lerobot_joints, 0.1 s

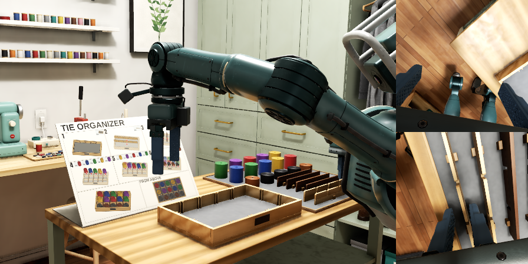R joints 91 145 -81 138 -84 97 -60, 101 -476 73, 0 0 -100, 80 -59 0, 22. L joints 125 27 -111 69 -60 97 -142, 533 183 242, 0 0 -100, 0 -100 0, 110. Torso joints 270. Base. Camera 289 1025 443, 21 -97 -16, -98 -21 2
{"right_j1.pos": 91.0, "right_j2.pos": 145.1, "right_j3.pos": -81.3, "right_j4.pos": 138.3, "right_j5.pos": -83.6, "right_j6.pos": 96.7, "right_j7.pos": -60.1, "right_grip.pos": 20, "left_j1.pos": 124.6, "left_j2.pos": 26.7, "left_j3.pos": -111.2, "left_j4.pos": 68.7, "left_j5.pos": -60.2, "left_j6.pos": 97.3, "left_j7.pos": -141.8, "left_grip.pos": 100, "t1.pos": 270.1, "forward.pos": 0.0, "left.pos": 0.0, "turn_left.pos": 0.0}

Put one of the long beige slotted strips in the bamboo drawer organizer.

{"right_j1.pos": 91.0, "right_j2.pos": 145.2, "right_j3.pos": -86.4, "right_j4.pos": 138.9, "right_j5.pos": -87.3, "right_j6.pos": 93.3, "right_j7.pos": -60.2, "right_grip.pos": 20, "left_j1.pos": 124.6, "left_j2.pos": 26.7, "left_j3.pos": -111.2, "left_j4.pos": 68.7, "left_j5.pos": -60.2, "left_j6.pos": 97.3, "left_j7.pos": -141.8, "left_grip.pos": 100, "t1.pos": 270.1, "forward.pos": -0.3, "left.pos": 0.0, "turn_left.pos": 0.0}
